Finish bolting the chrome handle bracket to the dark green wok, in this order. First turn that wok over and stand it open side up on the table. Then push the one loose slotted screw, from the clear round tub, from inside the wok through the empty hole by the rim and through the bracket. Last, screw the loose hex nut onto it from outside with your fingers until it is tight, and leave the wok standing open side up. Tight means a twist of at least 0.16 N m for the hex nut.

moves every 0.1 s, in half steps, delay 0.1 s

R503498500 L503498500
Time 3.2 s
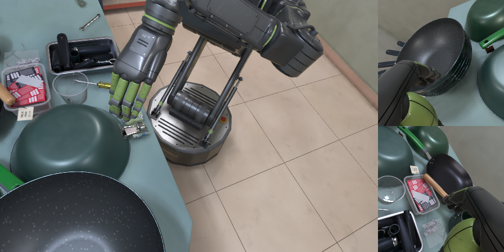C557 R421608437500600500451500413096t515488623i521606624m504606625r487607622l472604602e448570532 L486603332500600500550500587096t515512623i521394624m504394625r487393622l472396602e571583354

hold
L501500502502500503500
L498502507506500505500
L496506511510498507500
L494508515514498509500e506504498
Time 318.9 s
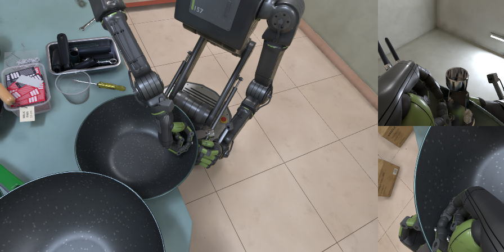C557 R529667339588548500465564432000t517539605i519551607m507544568r490541561l478540555e457595414 L529668338413451497466554577000t518464606i519443607m506455564r490458557l478458552e602684414

Le507498492
hold
Rt501503499m500500499r500500499
Rl500500499
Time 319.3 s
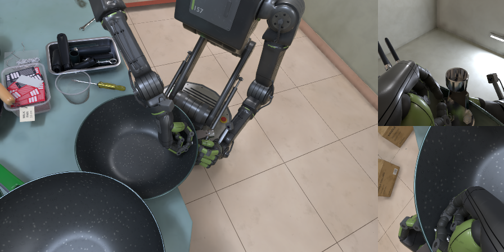C557 R529667339588548500465564432000t517539605i519551608m507544568r490541561l478540555e457595414 L529668338413450497466554577000t517464606i519443607m506455564r490458557l478458552e603683413

hold
hold
Rr499501499 L500498503
L501498502
hold
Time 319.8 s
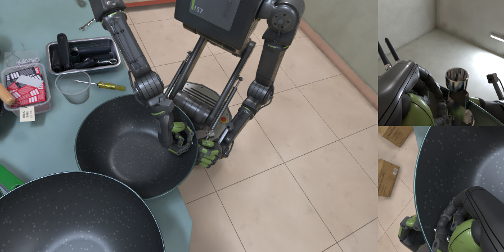C557 R529667339588548500465564432000t517540605i519551608m507544567r490542559l478540554e457595414 L529668338413450497466554577000t518464606i519443607m506455564r490458557l478458552e603683413

hold
hold
hold
hold
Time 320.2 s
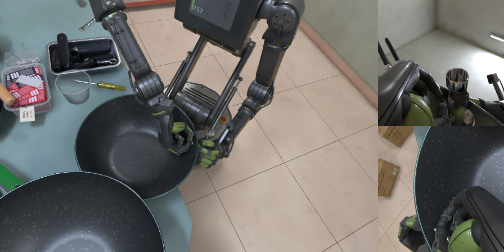C557 R529667339588548500465564432000t517540605i519551608m507544567r490542559l478540554e457595414 L529668338413451497466554577000t517465606i519444607m506455564r490458557l478458552e603683413

hold
R502498503 L500498503497498500500
L500498503486492501500
L500498500474486499500
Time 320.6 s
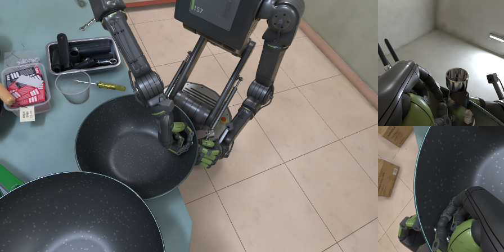C557 R529667340588548500465564432000t517540605i519551608m507544567r490542559l478540554e457595414 L530668338413450497465556576000t518465606i519444607m506455564r490458557l478458552e603683413

Rt500502500 L500496500469482499500
Rr500500501 L500496500469482499500
R501498502m500500501l501500501 L498496501469482499500
Rr500499501 L500496503469482499500
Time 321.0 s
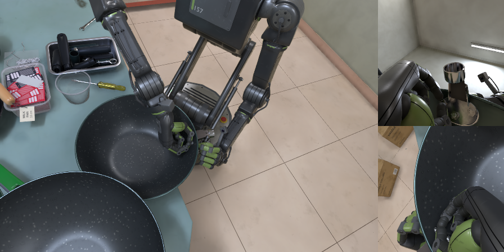C557 R529667340588548500465564432000t517540606i519551608m507544567r490542559l478540554e457595414 L530668338413450497457571556000t518465606i519444607m506455564r490458557l478458552e597683408

Rt501502499 L500496503468482497500
L500496500469484499500
L500496500480490500500
hold
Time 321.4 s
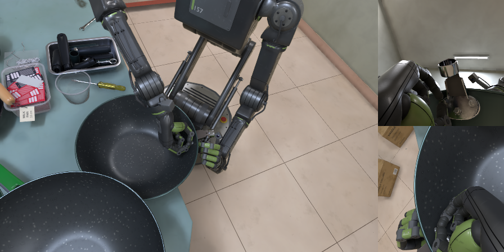C557 R529667339588548500465564432000t517540606i519551607m507544568r490541560l479540555e457595414 L530668338413450497452582532000t518465606i519444607m506455564r490458557l478458552e592681402

Rm500500499l500500499
hold
Rm499500500l501500500
Rt501500500i500501500m499500502r500500501l501500502
Rt500496500i499506500m500501504r500500503l501499503
Rt500494501i499509500m500501504r500500504l501498503
